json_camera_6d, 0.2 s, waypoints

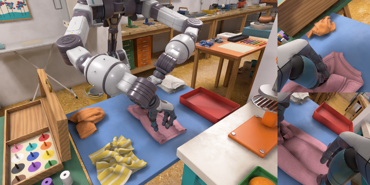R 100 150 775, 1 87 50, 84 -28 47, 31, tips 21 33 153, 30 84 155, 6 84 155. L 36 61 944, 4 85 52, 89 -26 36, 0, tips 12 -61 148, 31 -61 153, 6 -72 157. Base. Camera 585, -5 -86 -51
{"right": {"position": [0.100, 0.150, 0.775], "rotation": [-0.544, -0.412, 0.731, 0.839, -0.282, 0.465], "gripper": 0.031, "thumb": [0.021, 0.033, 0.153], "index": [0.030, 0.084, 0.155], "middle": [0.006, 0.084, 0.155]}, "left": {"position": [0.036, 0.061, 0.944], "rotation": [-0.445, -0.450, 0.774, 0.895, -0.263, 0.360], "gripper": 0.000, "thumb": [0.012, -0.061, 0.148], "index": [0.031, -0.061, 0.153], "middle": [0.006, -0.072, 0.157]}, "base": [0.000, 0.000, 0.000]}

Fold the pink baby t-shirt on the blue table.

{"right": {"position": [0.101, 0.149, 0.778], "rotation": [-0.544, -0.412, 0.731, 0.839, -0.270, 0.473], "gripper": 0.035, "thumb": [0.021, 0.029, 0.153], "index": [0.030, 0.087, 0.155], "middle": [0.006, 0.087, 0.155]}, "left": {"position": [0.036, 0.061, 0.944], "rotation": [-0.445, -0.450, 0.774, 0.895, -0.263, 0.360], "gripper": 0.000, "thumb": [0.025, -0.083, 0.138], "index": [0.029, -0.044, 0.144], "middle": [0.006, -0.055, 0.149]}, "base": [0.000, 0.000, 0.000]}
